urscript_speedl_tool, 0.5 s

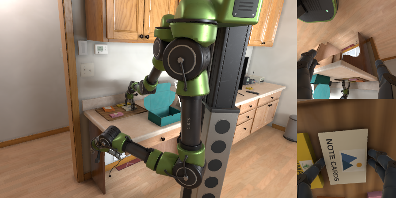R -145 633 1613, 0 100 -1, 62 -1 -79, 93, tips 0 -54 145, 12 56 146, -12 56 146. L -192 593 826, 8 82 57, -99 0 13, 126, tips 0 75 145, 12 -74 147, -12 -74 147. Base. Camera 1413, 2 32 95, 100 -5 0

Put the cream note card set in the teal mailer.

speedl(in_tool([0.000, 0.000, 0.000, 0.00, 0.00, 0.00]), a=5) # right
rq_move(86) # right
set_thumb([0.000, -0.008, 0.001]) # right
set_index([0.000, -0.014, -0.001]) # right
set_middle([0.000, -0.013, -0.001]) # right
speedl(in_tool([0.000, 0.000, 0.000, 0.00, 0.00, 0.00]), a=5) # left
rq_move(0) # left
set_thumb([0.000, 0.000, 0.000]) # left
set_index([0.000, 0.000, 0.000]) # left
set_middle([0.000, 0.000, 0.000]) # left
set_base([0.000, 0.000, 0.000])
